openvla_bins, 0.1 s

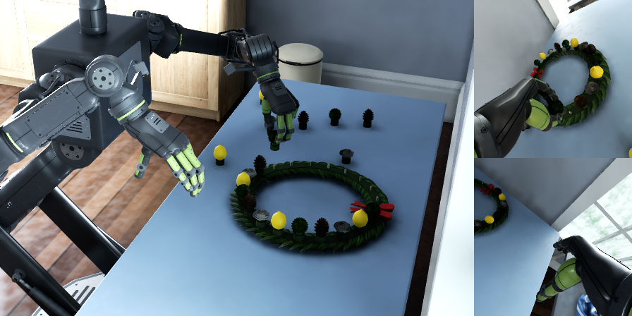R -125 38 1333, -2 87 50, 95 17 -26, 96, tips 15 -12 123, 21 106 124, 4 106 125, -13 107 122, -28 104 102. L 98 -60 1858, -2 87 50, -56 -42 72, 27, tips 15 -27 124, 24 -69 125, 6 -69 125, -10 -42 56, -22 -42 51. Base. Camera 1775, 2 -87 -50

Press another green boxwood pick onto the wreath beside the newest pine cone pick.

128 128 128 128 128 128 255 128 128 128 128 128 128 128 128 128 128 128 128 128 128 128 128 128 129 128 128 128 34 128 128 128 128 128 128 128 128 128 128 128 128 128 128 128 128 128 128
